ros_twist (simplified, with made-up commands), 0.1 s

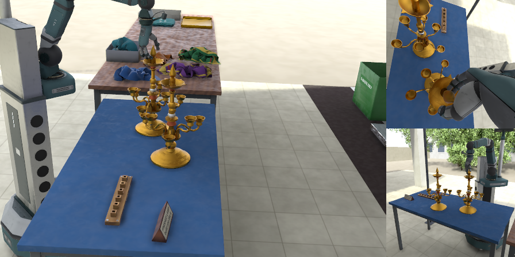R 382 -405 400, 60 4 -80, -80 -5 -60, 42, tips 15 19 124, 21 75 125, 4 76 126. Base. Camera -851 -1948 931, 63 65 -42, 73 -68 4

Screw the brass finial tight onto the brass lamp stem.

twist: {linear: {x: 0.005, y: -0.002, z: 0.025}, angular: {x: 0.00, y: 0.00, z: 0.00}}
gripper: {position: 0.039}
thumb: {thumb_x: 0.000, thumb_y: 0.000, thumb_z: 0.000}
index: {index_x: 0.000, index_y: 0.000, index_z: 0.000}
middle: {middle_x: 0.000, middle_y: 0.000, middle_z: 0.000}
cmd_vel: {linear: {x: 0.000, y: 0.000}, angular: {z: 0.00}}
